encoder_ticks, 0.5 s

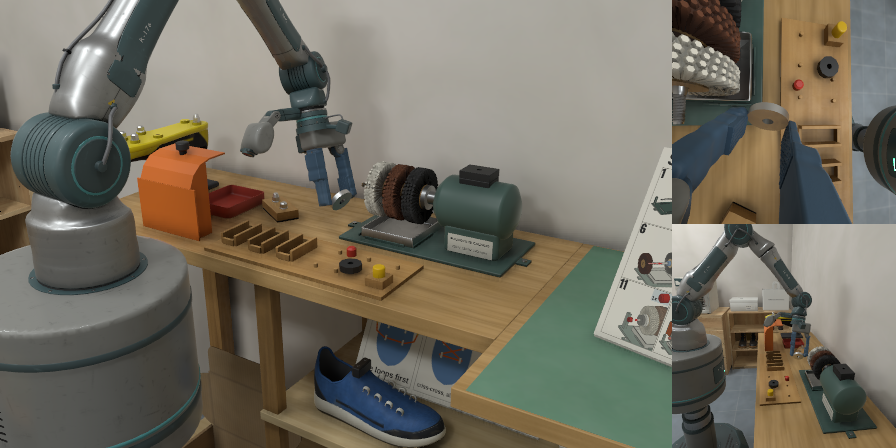R joints -4 35 107 -24 50 -60, 527 -43 85, -13 -32 -94, -98 16 8, 45. Torso joints 161. Base. Camera -480 -954 569, 70 62 -37, 65 -76 -3
2002,2446,3263,1772,2617,1367,45,161,0,0,2048

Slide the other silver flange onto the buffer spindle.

1854,2616,3066,1554,2897,1443,35,161,0,0,2048
